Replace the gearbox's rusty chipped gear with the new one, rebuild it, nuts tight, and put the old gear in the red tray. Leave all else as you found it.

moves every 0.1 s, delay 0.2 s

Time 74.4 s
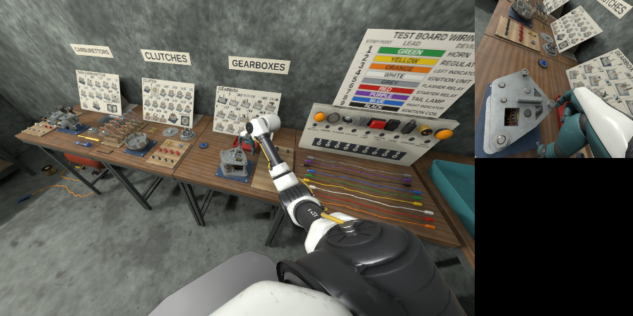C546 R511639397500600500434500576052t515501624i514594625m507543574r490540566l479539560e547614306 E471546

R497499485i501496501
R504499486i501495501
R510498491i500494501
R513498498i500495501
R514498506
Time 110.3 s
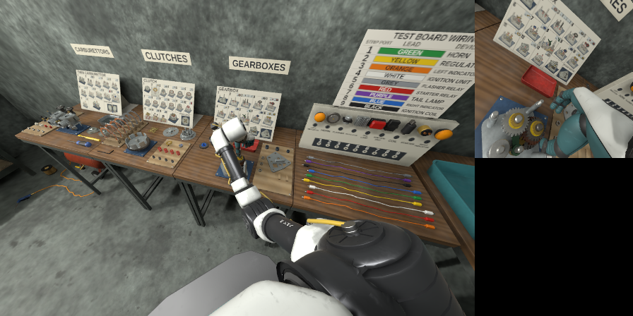C546 R506636389500600500543500590056t515511624i523582625m507581625r490540566l478539560e518619296 E471546

R500522498500500500500
R499518498
R499510499
hold
hold
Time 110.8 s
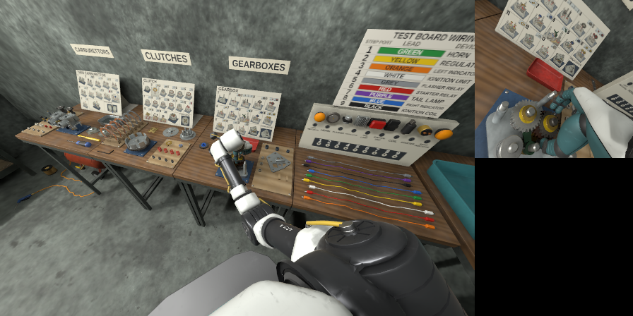C546 R505647389500600500544500590056t515511624i523582625m507581625r490540566l478539560e518621293 E471546

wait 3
R500498498
hold
hold
R500498499
hold
hold
Rt500505500i500495500m500495500
hold
Rt500505500i500495500m500495500
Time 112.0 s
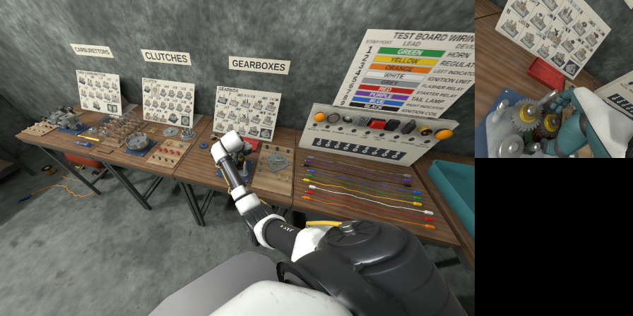C546 R505647389500600500544500590051t515513624i523580625m507579625r490540566l478539560e519621293 E471546

Rt500504500i500496500m500495500
Rt500504500i500496500m500495500
Rt500504500i500496500m500495500
Rt500499500i500496500m499500500
Rt500501500i500501500m500499500
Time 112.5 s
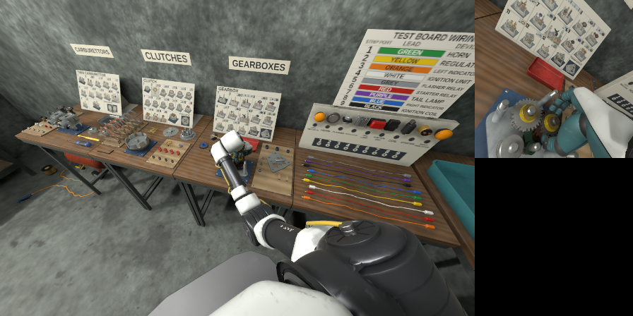C546 R505647389500600500544500590041t515517624i523574625m506573625r490540566l478539560e519621293 E471546

Rt501512498i500496499m500495498r500500499l501500499
Rt502523495i499491498m500489497r500500497l501500497
Rt502529492i499487497m499486495
Rr500500497
R500494499t502528492i499486497m500485495r500500497l501501497
R500486499
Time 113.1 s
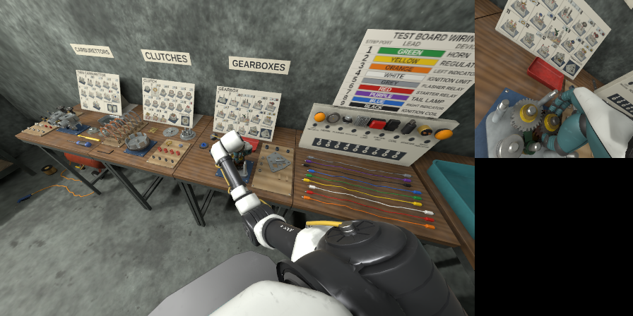C546 R505647389500600500544500590037t516521624i524573625m506572625r490540563l479539557e519621293 E471546

R500480499r500500497
R500478498r500501497l500500498
R500476499
R500473499m499486496r500501497l500500498
R504475495
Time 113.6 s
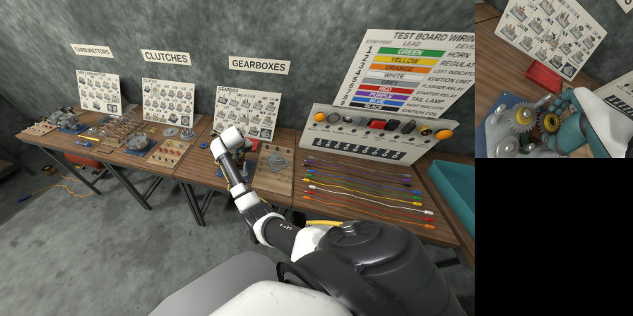C546 R505639389500600500544500590037t515520624i524573625m507572625r490541559l479540553e518620295 E471546

R513481487
R524488478r500501499l500501499
R534494470
R539498465
R541502463
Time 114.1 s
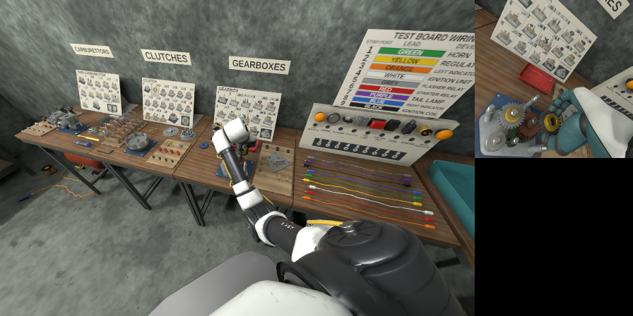C546 R515631381500600501544500590037t515520624i524573625m506572625r490542557l478541551e525623292 E471546

R536513469
R525531479
R514545488
R507550494
R504548497
